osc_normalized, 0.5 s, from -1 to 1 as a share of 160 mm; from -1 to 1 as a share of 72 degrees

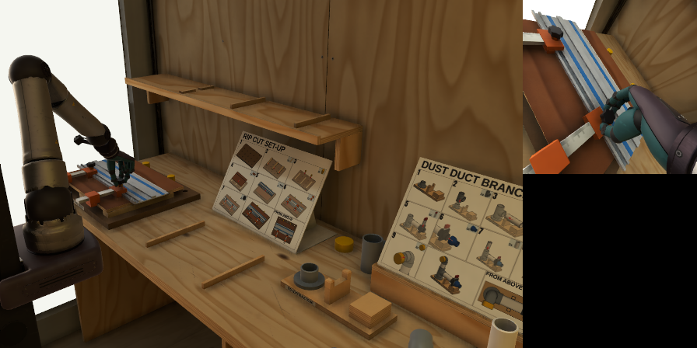R 435 383 103, -2 1 -100, 88 48 -1, 24, tips 17 28 124, 25 67 126, 6 67 125, -10 41 61, -21 40 55. Base. Camera -333 -1229 811, 62 69 -37, 74 -67 -1

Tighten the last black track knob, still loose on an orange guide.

[0.001, 0.004, 0.004, -0.003, -0.002, -0.552, 0.80, -0.010, -0.002, 0.004, 0.000, 0.000, 0.000, 0.000, 0.000, 0.000, 0.000, 0.000, 0.000, 0.000, 0.000, 0.000, 0.000, 0.000, 0.000]
